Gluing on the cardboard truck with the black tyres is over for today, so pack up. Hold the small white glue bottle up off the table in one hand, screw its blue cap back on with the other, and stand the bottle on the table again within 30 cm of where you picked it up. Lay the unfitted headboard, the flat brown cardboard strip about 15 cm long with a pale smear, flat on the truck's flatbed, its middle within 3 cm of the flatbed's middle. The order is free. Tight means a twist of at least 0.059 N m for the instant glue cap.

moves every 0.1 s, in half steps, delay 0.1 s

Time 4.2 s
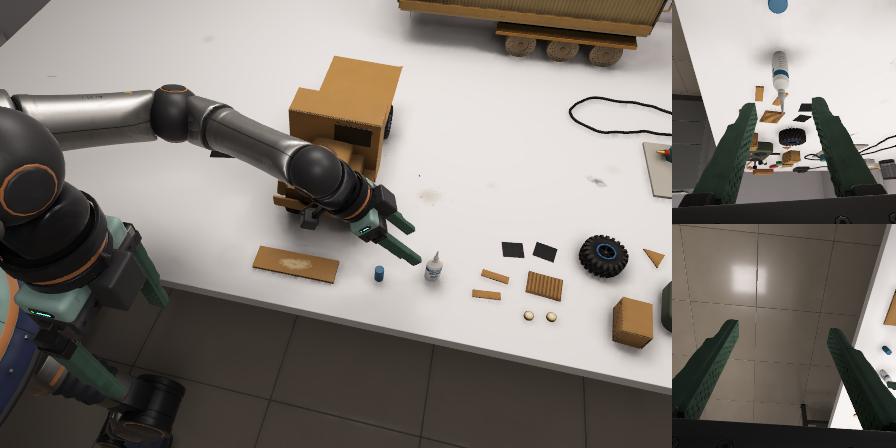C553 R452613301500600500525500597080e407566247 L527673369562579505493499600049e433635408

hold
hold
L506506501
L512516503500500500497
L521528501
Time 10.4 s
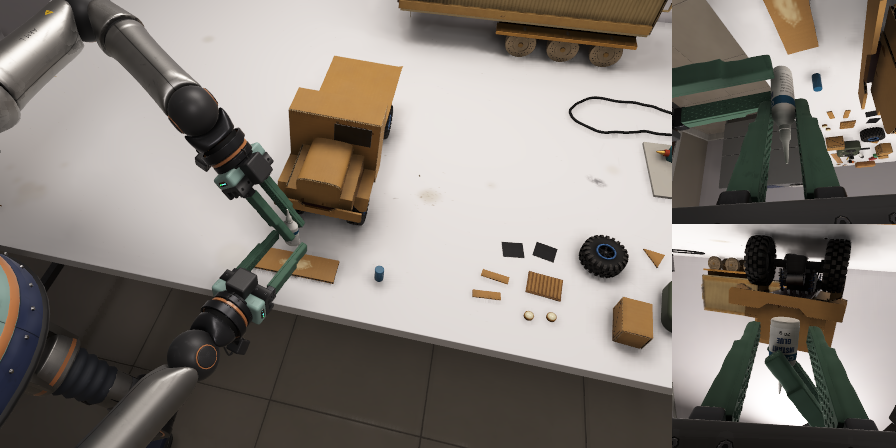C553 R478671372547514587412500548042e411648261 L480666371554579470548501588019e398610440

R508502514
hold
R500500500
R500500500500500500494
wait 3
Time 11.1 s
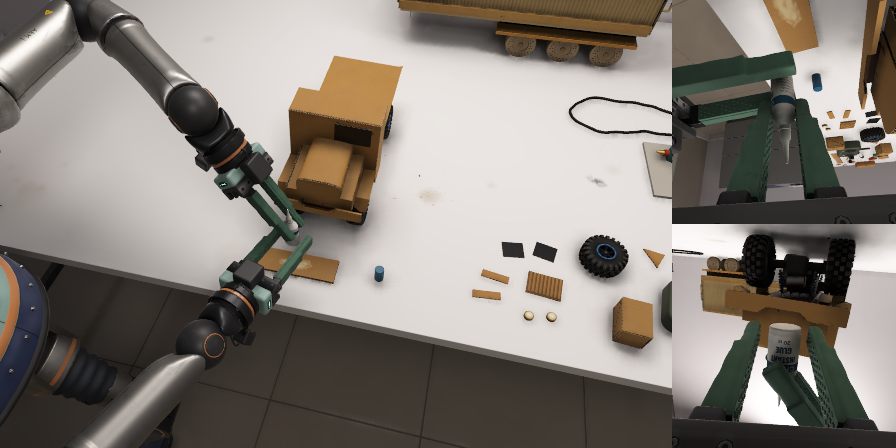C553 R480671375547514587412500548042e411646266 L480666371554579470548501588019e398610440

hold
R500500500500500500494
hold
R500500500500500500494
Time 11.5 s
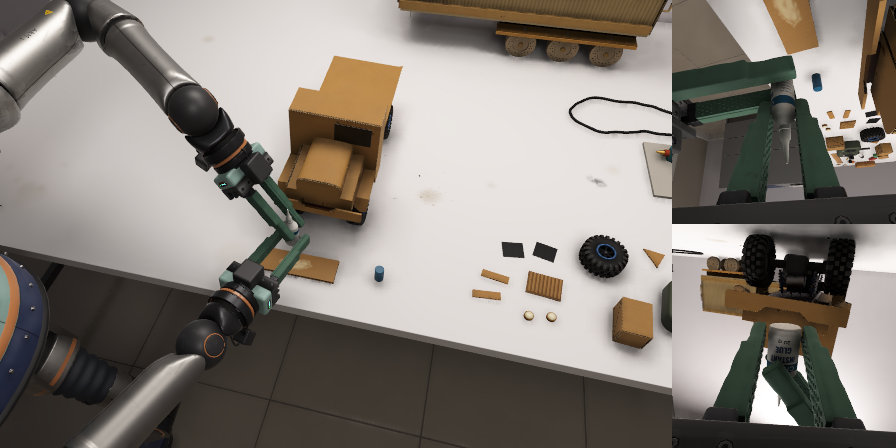C553 R480671375547514587412500548030e411646266 L480666371554579470548501588019e398610440

hold
R500500500500500500494
hold
R500500500500500500494
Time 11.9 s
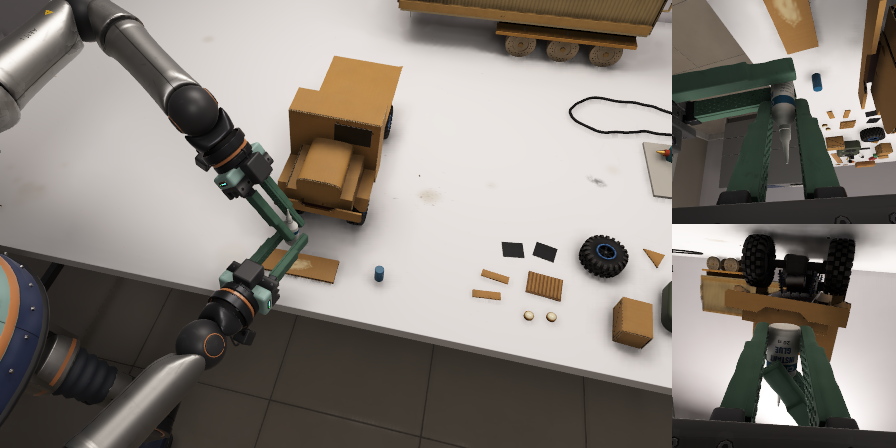C553 R480671375547514587412500548026e411646266 L480666371554579470548501588019e398610440

hold
hold
L500500500500500500524
hold
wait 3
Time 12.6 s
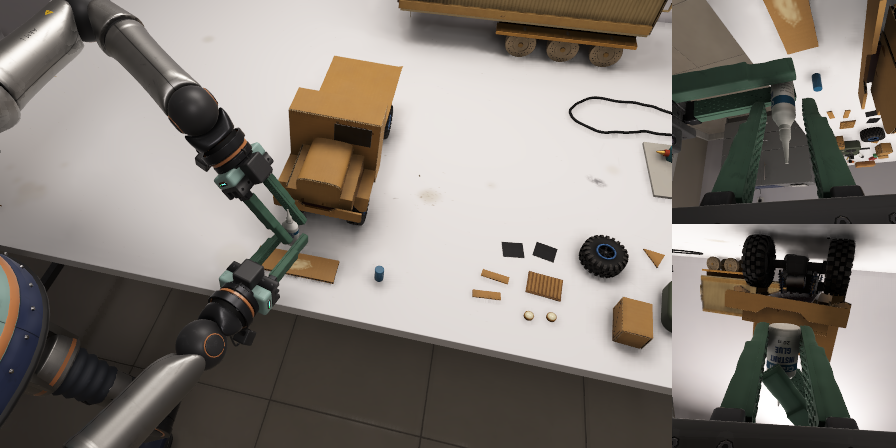C553 R480671375547514587412500548026e411646266 L480666371554579470548501588036e398610440

hold
L497494501
L493482503
L486460508502494501500
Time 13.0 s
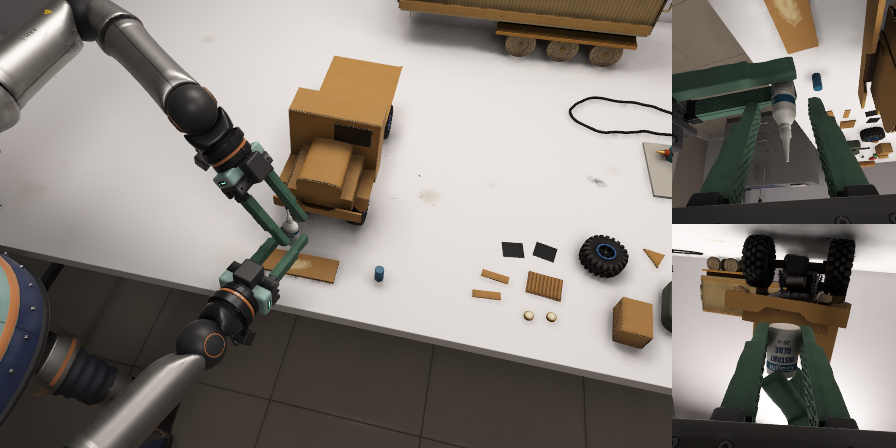C553 R480671375547514587412500548026e411646266 L480665372554579470548501588043e398610440

L477438514503484507500
L488426516504472512500
L509428515506458518500
L537448509506446520500
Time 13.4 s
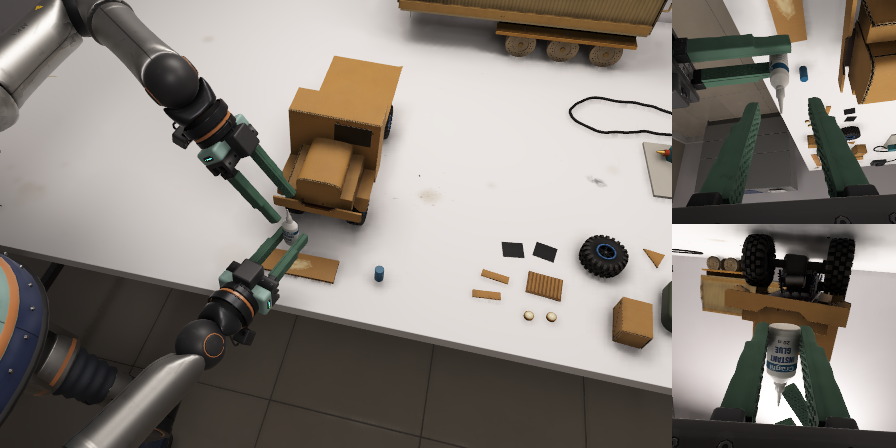C553 R480671375547514587412500548026e411646266 L477651375553582481533501594043e397608440

L558476501505442522500
L570496494503444523500
L572504490500444523500e602524410
L566508489498444522500e585494416
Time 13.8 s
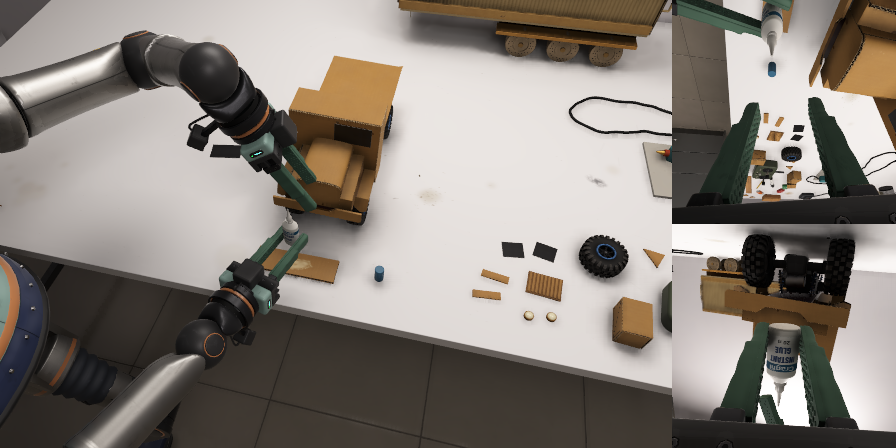C553 R480671375547514587412500548026e411646266 L490647375542591502492501600043e421623426

L564512488496444521500e569472425
L560522490494446517500e554470435
L556534490492444516500
L548548490490444517500
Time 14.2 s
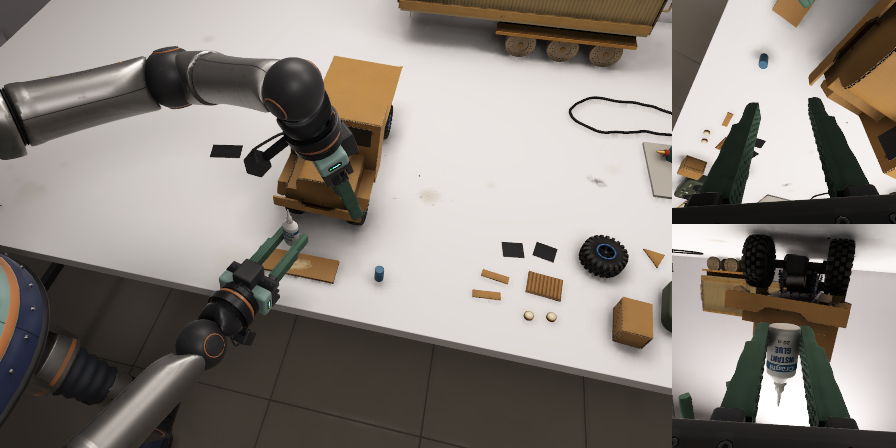C553 R480671375547514587412500548026e411646266 L503650372523596513452500588043e437619409

L542560488486444515500
L537572490484444514500
L533580492484446511500
L530586490485448509500
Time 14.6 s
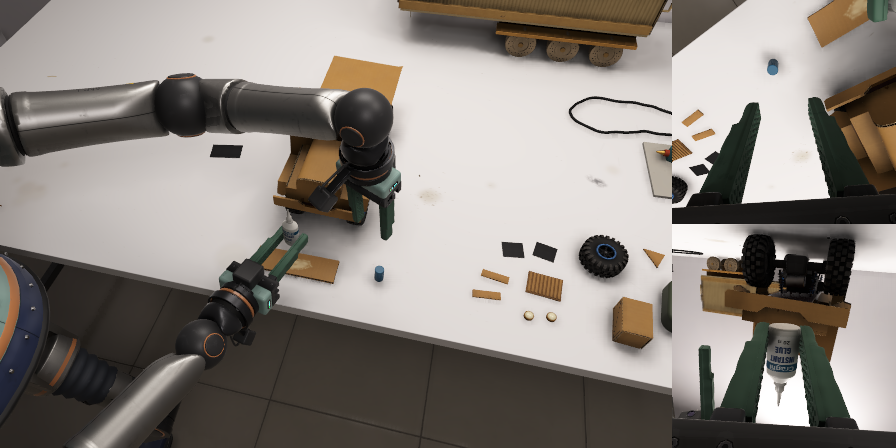C553 R480671375547514587412500548026e411646266 L511663370506599509420499560043e444620395

L521588492484456507500
L513576494488470504500
L507554500494486501500
L503528499
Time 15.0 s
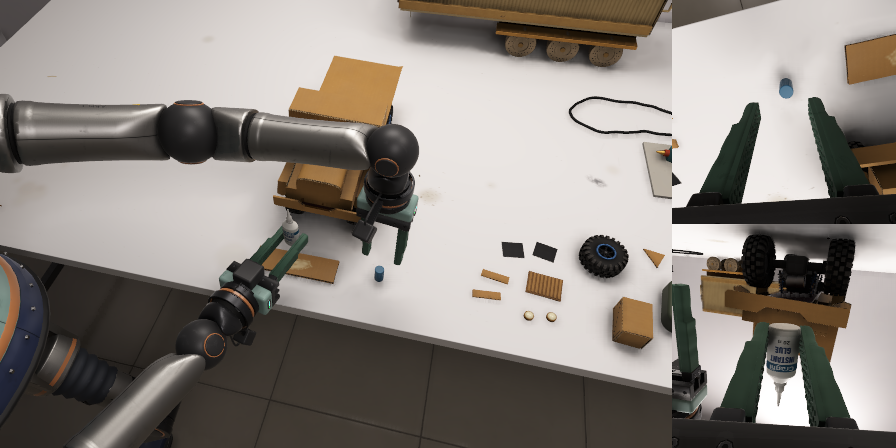C553 R480671375547514587412500548026e411646266 L515680369499600500407499536043e446624385

L500512500
hold
hold
hold
L499512502500500500496
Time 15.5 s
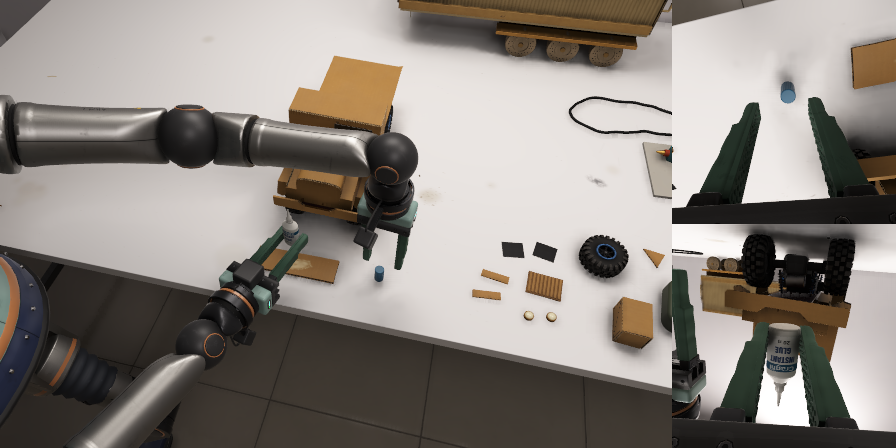C553 R480671375547514587412500548026e411646266 L515683369500600500406500535043e446626385

L499526502500500500490
L497540501
L497546501500500500497
L496542502
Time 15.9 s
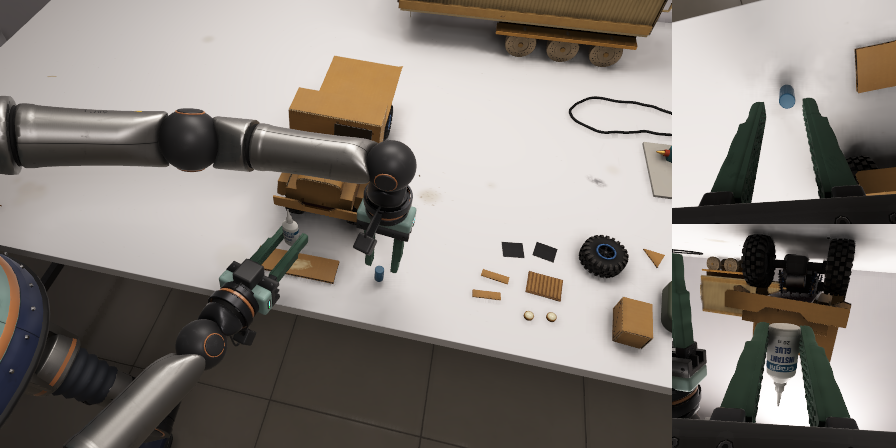C553 R480671375547514587412500548026e411646266 L515688369500600500406500535033e445628385

L497532501
L500516500
hold
L500500500
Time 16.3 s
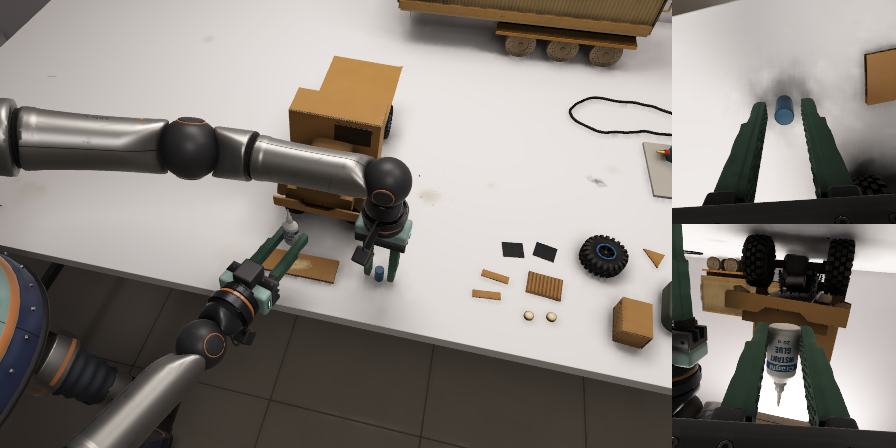C553 R480671375547514587412500548026e411646266 L514695369500600500406500535030e445631384

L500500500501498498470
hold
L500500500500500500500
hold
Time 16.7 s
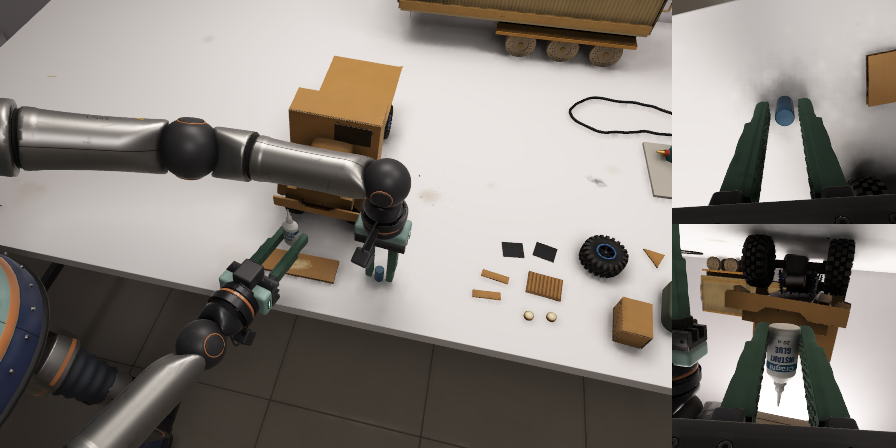C553 R480671375547514587412500548026e411646266 L514695369500600501406500535020e444631384

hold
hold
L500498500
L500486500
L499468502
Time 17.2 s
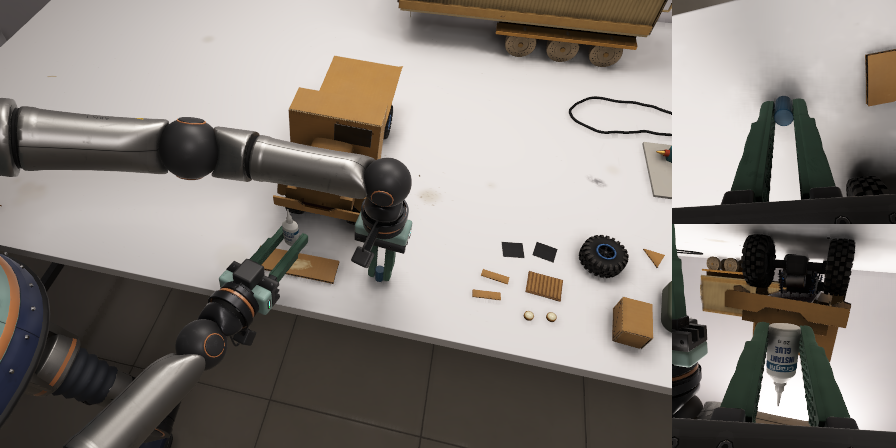C553 R480671375547514587412500548026e411646266 L514694369500600500406500535015e444631384

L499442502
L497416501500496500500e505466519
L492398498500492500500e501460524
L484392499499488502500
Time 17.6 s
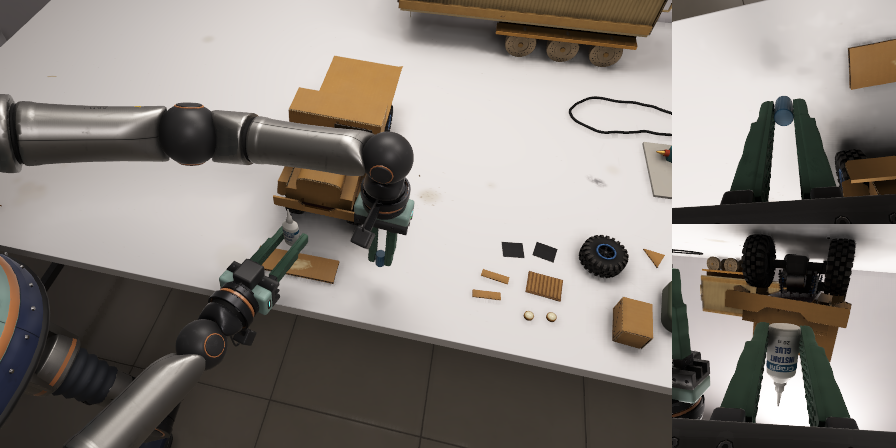C553 R480671375547514587412500548026e411646266 L514680369501600501406501533016e445627387

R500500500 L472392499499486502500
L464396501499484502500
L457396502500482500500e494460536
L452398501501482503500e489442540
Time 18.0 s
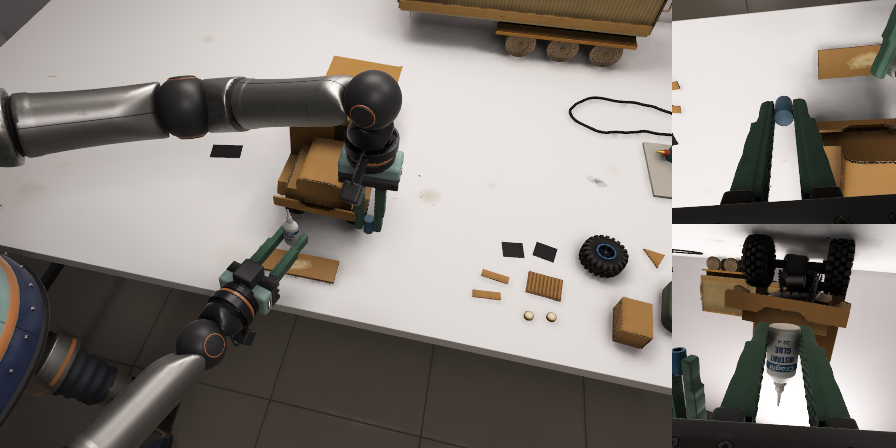C553 R480671375547514587412500548026e411646266 L508656369501600500402501522016e444620393

L448402501501482503500e489440538
L445402501499480502500e480430540
L442404502499480502500e475418541
L438406502499480502500e470414538
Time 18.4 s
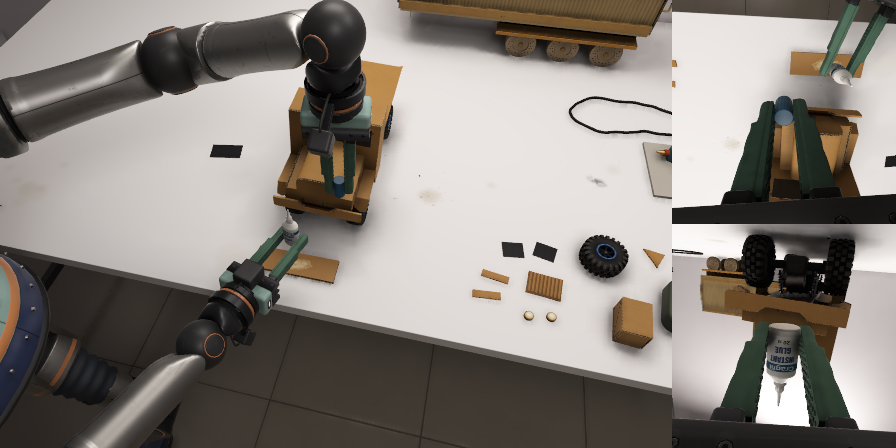C553 R480671375547514587412500548026e411646266 L497635369501600500400501508015e441607402

L426422502499480502500e463428541
L424450505499480502500e455446547
L459514505499482502500e465474537
L504572505499482502500e485504521
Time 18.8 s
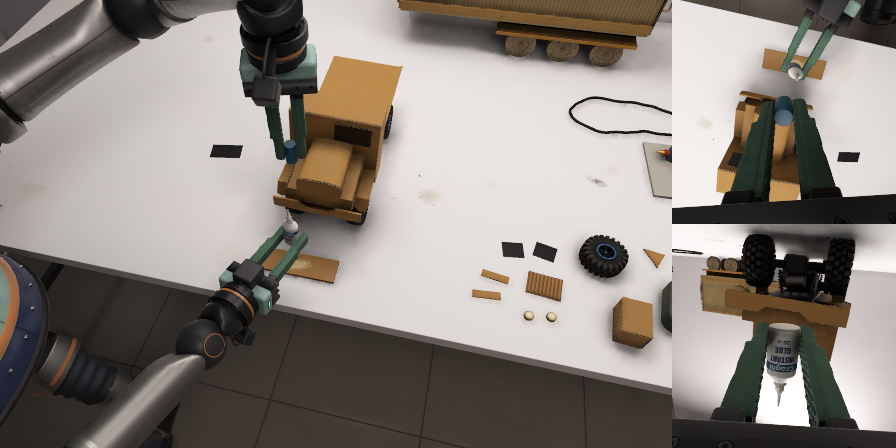C553 R480671375547514587412500548026e411646266 L482623370501600500400501492015e432590414

L530602504501482503500e498526511
L532598505500486500500
L501582506500490500500
L468564506501492498500
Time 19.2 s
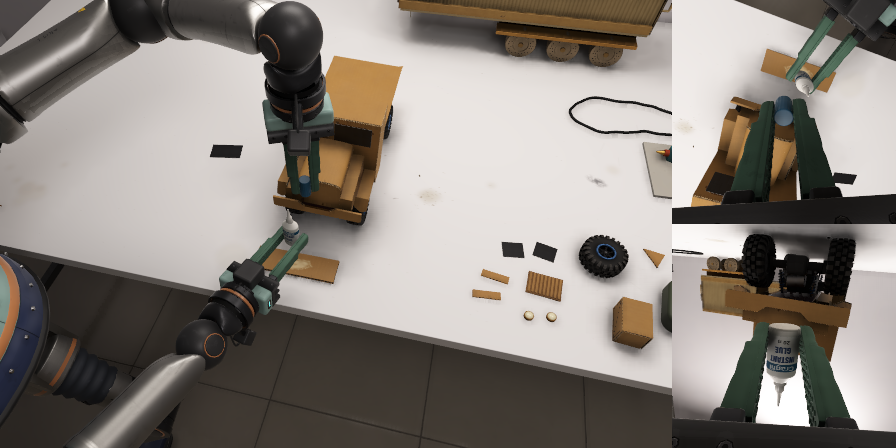C553 R480671375547514587412500548026e411646266 L486641371500600500402500482015e432595415

L457538504
L466518502
L483508501
L494502501499500502500
